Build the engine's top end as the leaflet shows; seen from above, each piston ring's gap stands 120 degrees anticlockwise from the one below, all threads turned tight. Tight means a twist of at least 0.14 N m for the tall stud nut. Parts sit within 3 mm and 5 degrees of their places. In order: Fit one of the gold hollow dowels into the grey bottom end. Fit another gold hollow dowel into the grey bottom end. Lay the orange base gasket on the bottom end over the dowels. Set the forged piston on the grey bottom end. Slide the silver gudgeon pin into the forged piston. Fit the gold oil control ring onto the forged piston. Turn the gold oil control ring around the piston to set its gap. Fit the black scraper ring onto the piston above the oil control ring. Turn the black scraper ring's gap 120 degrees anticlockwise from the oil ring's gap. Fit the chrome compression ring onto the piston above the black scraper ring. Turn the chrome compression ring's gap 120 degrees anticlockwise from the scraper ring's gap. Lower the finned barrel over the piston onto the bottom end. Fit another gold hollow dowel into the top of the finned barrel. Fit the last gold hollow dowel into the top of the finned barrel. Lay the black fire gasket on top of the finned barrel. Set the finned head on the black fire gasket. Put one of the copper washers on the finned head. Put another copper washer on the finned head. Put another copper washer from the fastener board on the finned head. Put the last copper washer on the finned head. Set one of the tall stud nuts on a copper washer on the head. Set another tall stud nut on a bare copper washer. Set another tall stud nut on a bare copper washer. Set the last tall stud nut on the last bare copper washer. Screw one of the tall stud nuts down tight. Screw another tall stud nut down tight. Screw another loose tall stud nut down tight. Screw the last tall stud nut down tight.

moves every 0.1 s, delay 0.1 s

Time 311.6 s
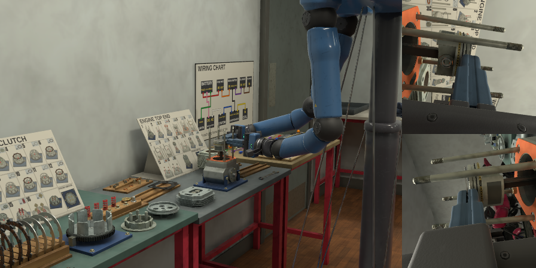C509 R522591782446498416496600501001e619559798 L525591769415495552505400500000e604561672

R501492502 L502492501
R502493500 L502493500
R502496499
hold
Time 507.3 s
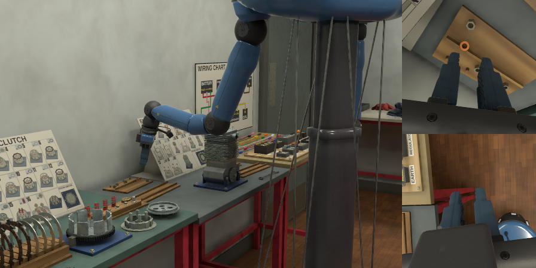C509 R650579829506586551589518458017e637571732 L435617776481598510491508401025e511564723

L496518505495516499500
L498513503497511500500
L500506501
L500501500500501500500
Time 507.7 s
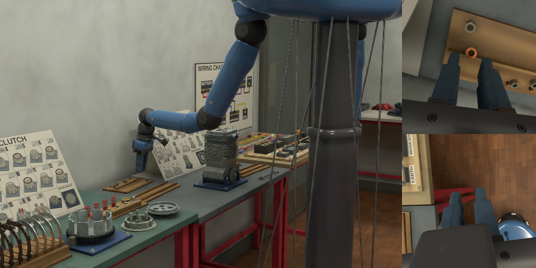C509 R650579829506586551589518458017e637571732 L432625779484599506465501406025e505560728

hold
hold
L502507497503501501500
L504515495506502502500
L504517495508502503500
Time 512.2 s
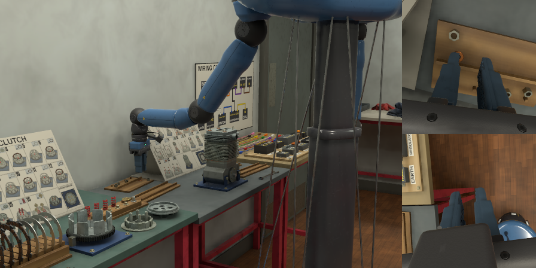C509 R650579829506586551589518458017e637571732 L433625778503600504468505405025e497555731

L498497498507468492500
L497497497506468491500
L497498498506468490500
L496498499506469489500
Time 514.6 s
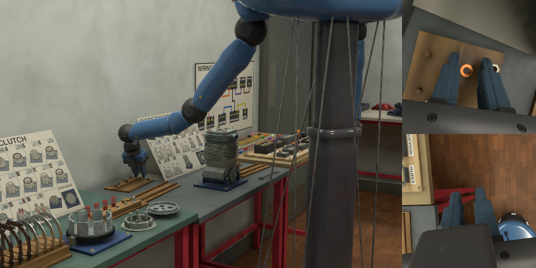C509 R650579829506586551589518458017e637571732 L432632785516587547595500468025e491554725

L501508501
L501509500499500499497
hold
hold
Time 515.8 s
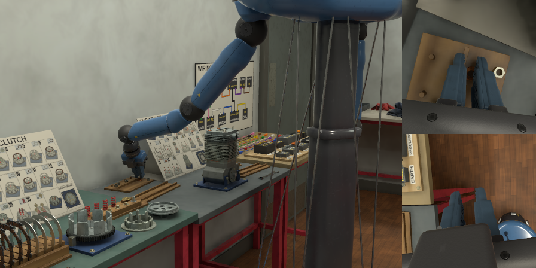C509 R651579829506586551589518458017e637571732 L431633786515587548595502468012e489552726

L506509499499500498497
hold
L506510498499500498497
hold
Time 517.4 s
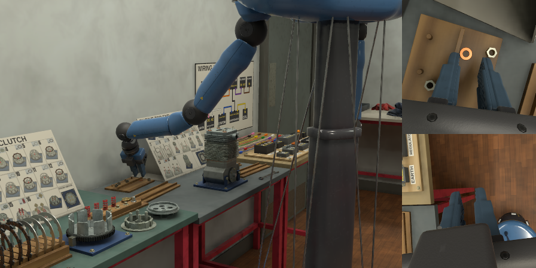C509 R651579829506586551589518458017e637571732 L432629779518587546594498467025e492555722

hold
hold
hold
hold
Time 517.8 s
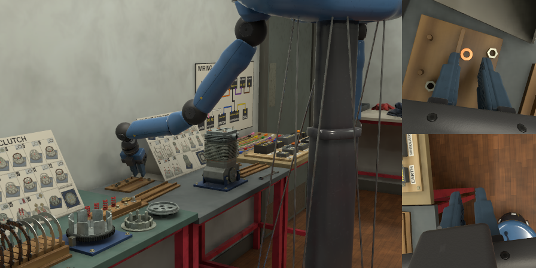C509 R651579829506586551589518458017e637571732 L432629779518587546594497467025e491555722

L501499500
hold
hold
hold
L501503506501500501500
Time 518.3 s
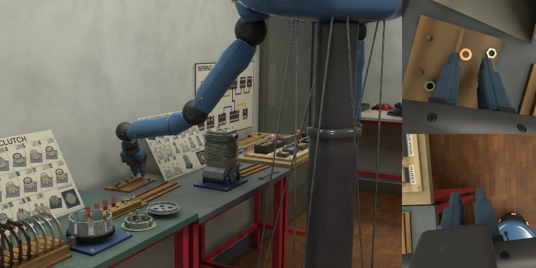C509 R650579829506586551589518458017e637571732 L432629779518587546594497467025e492555722

L502506513501500502500
L503507514
L503507511501500501500
L502508507
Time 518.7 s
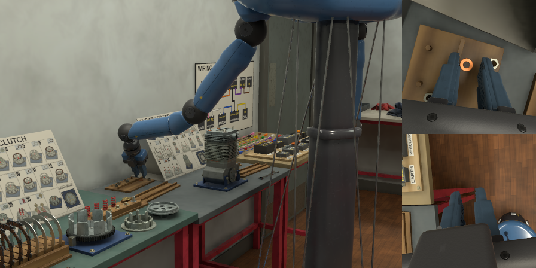C509 R650579829506586551589518458017e637571732 L433631782517587547594499467025e492554724

L501509503
L501509501
L501510501500500500497
hold
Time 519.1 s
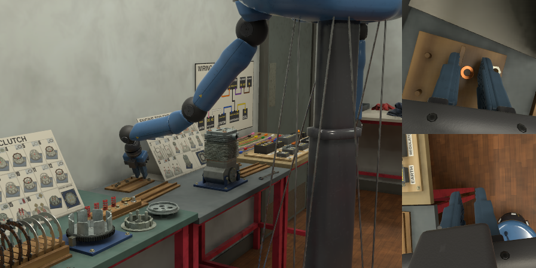C509 R651579828506586551589519459017e637571732 L433633785516586548594501467025e490553725

hold
hold
L503510500499500498497
hold
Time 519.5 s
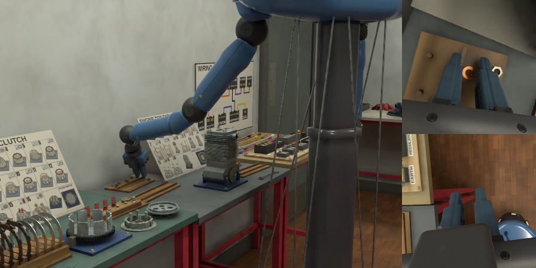C509 R651579829506586551589518459017e637571732 L433633785515586548594502467021e491553725

L504510500499500498497
hold
L505510499499500498497
hold
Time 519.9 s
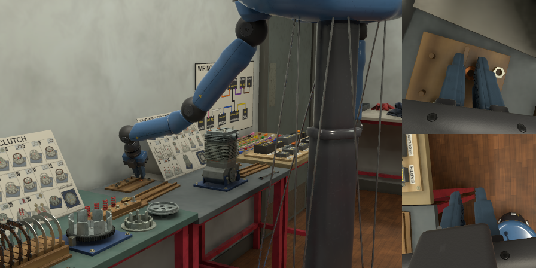C509 R651579829506586551589518458017e637571732 L432633785514586548595502468015e490553725

L506510499499501498497
hold
L507510499498500497497
hold
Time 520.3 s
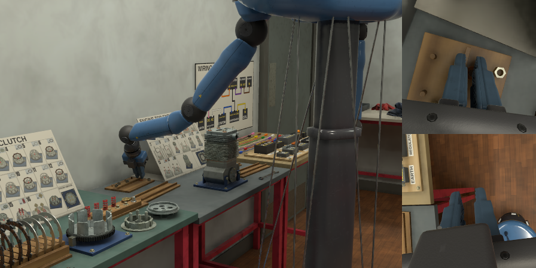C509 R651579829506586551589518458017e637571732 L432633785514586549594503467011e490553725

L507510499499501498497
L507510498499501498500
L507510498499500497497
hold
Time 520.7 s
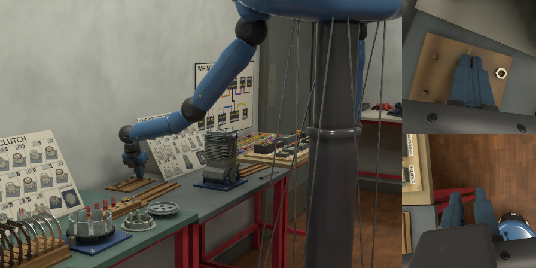C509 R651579829506586551589518458017e637571732 L432633786514586549594503467002e490553725

hold
L507503498498501498525
L507495498
L502482500
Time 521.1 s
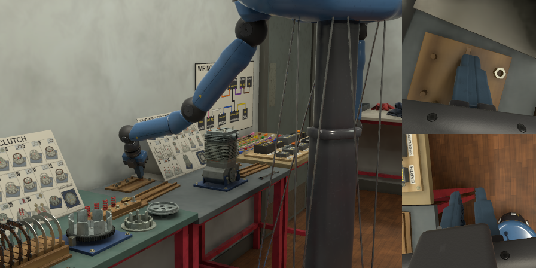C509 R651579829506586551589518458017e637571732 L433633785515586548594502467000e491553725

L500470500500500499500
L500461500
L500457500501500499500
L499458500
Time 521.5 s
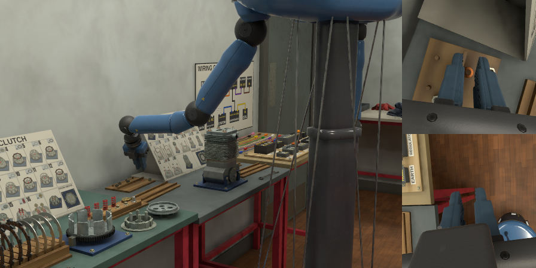C509 R651579829506586551589518458017e637571732 L433621785516587547594500467024e495556723

L499462500500500500500
L499472501
L500482501
L500491500
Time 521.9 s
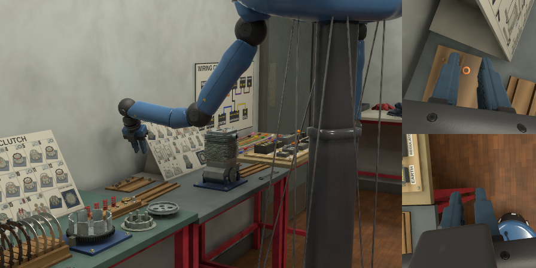C509 R650579829506586551589518458017e637571732 L433604785516586548594501467025e495557723

hold
hold
hold
hold
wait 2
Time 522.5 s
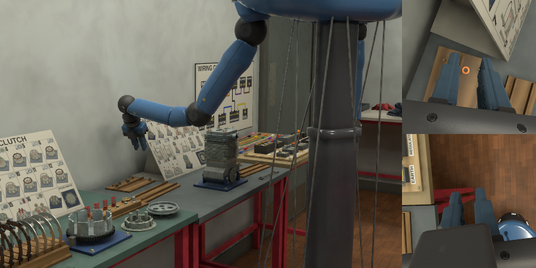C509 R650579829506586551589518458017e637571732 L433602785516586548594500467025e495557723

L500500501
L500500501499500500500
L500500500
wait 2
B492502500
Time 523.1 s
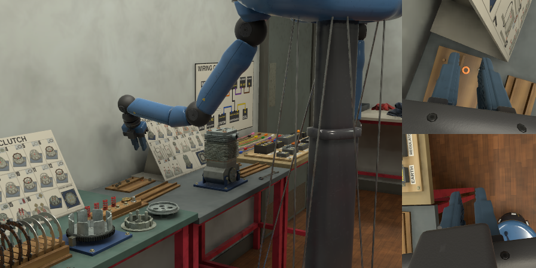C509 R650579829506586551589518458017e637571732 L433602786516587547594500467025e495556723

B478504500
B463507500
B452509500
B445510500
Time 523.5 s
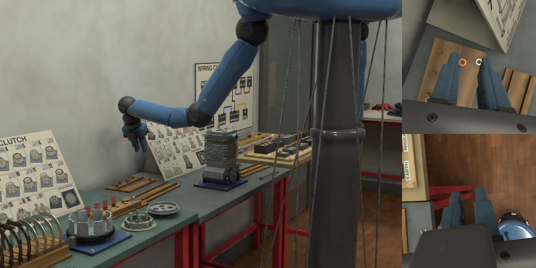C509 R652580822507586550589518458017e639571723 L434603779517587546594500467025e497556715

B444510499
B449509499
B458508500
B471506500
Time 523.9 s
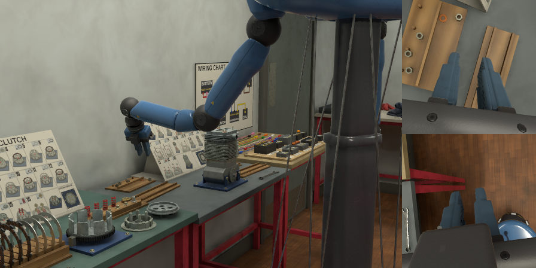C509 R659578795506585552589519458017e645571699 L441602752516586548594500467025e503556691

B485503500
hold
hold
hold
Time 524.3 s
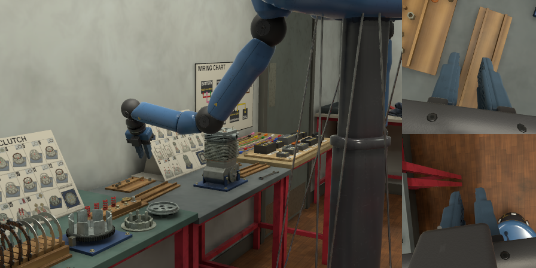C509 R660578787506585552589519458017e647571690 L442602744516586548594500467025e505556682

hold
hold
hold
R500501499 L500501499 B500500500
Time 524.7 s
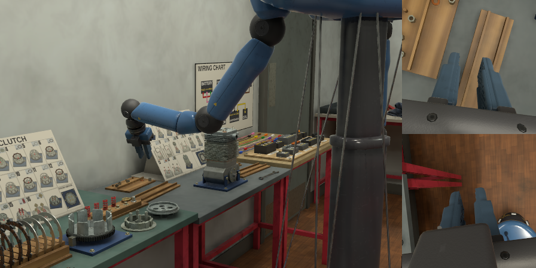C509 R660579789506586551589518458017e647571691 L442603746516587547594500467025e504556683

R500508501e500507500 L500508501e500507500
R500516502e500516501 L500516502e500516500
R500522501e500521500 L500522501e500521500
R500525500e500521497 L500525500e500521500
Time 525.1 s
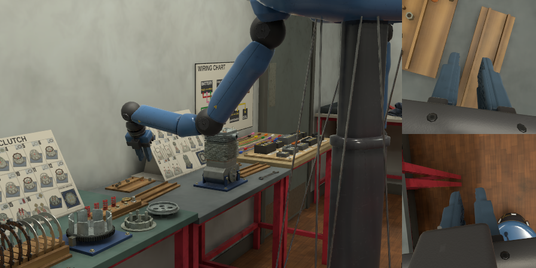C509 R660583788506586551589518458017e647574691 L442606745516587547594500467025e505560683

R500523498e500520497 L500523499e500521500
R500520498e500520499 L500520499e500520500
R500519500e500520500 L500519499e500520500
R500520501e500520500 L500520500e500520500
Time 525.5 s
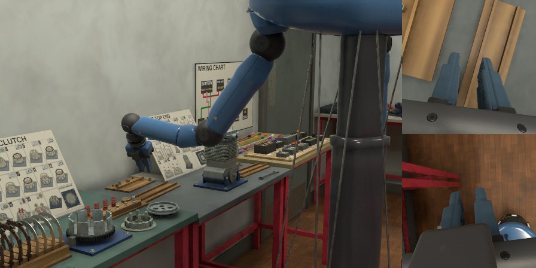C509 R660593788506586551589518458017e647583690 L442617745516587547594500467025e504569683

R500519501e500520501 L501519501e500520500
R500518500e500520501 L500518500e500520500
R500516500e500520502 L500516499e500520500
R500512499e501519504 L500512499e500518500
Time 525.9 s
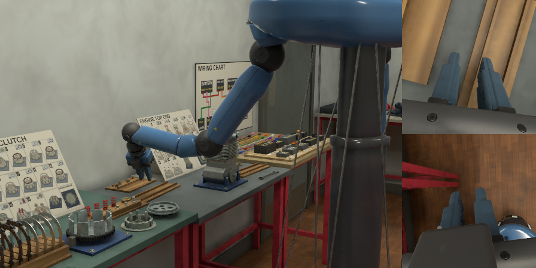C509 R660602788506586551589518458017e647592690 L442625745516587547594500467025e505578683

hold
hold
hold
R501501500
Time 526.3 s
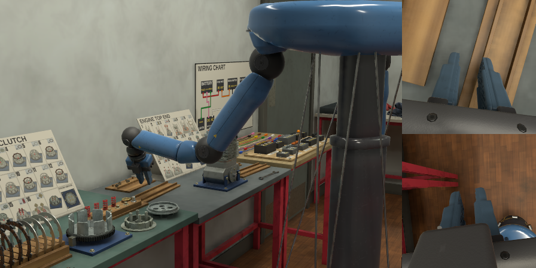C509 R660605788506586551589518458017e647597691 L442628745516587547594500467025e504583683

hold
L500500500500501501500
L500499501500506505500
L501498502501513510500
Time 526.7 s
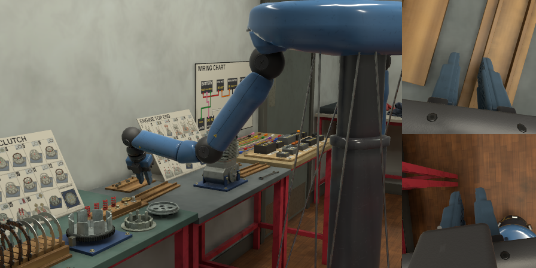C509 R660605788506586551589518458017e647597691 L442628745516587547594500467025e505583683

L501497502501520515500
L501497503500524519500
L502496504500526521500
L502495504499528521500
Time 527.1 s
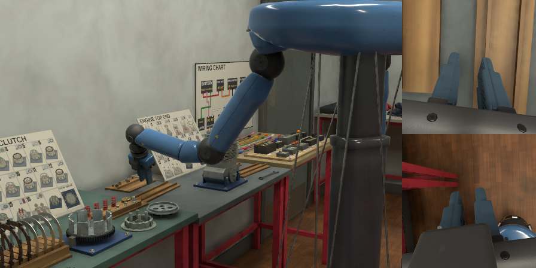C509 R660605788506586551589518458017e647597691 L442627746510589544579520442025e507584683

L501495505498529521500
L501496506497528520500
L502495506497528520500
L501495506496529520500
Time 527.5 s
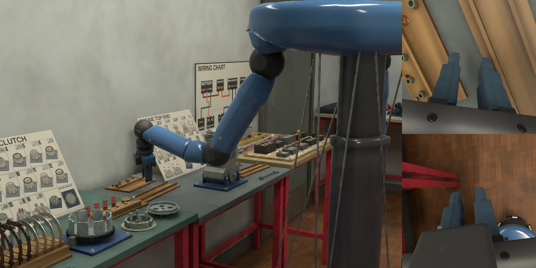C509 R660605788506586551589518458017e647597691 L443626748500592540543536417025e511586685

L501495507495529519500
L502495508495529519500
L502496508494529519500
L501496508493528519500
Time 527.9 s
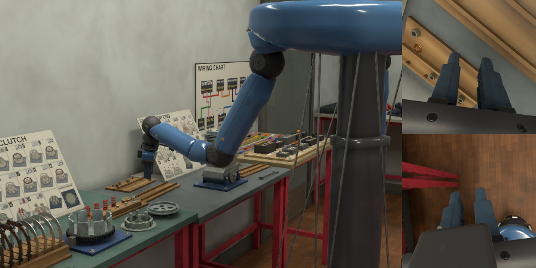C509 R660605788506586551589518458017e647597691 L444623752487592536485534407025e515587686

L501496508492528518500
L501496509492529518500
L501496509491529518500
L500497509490528518500
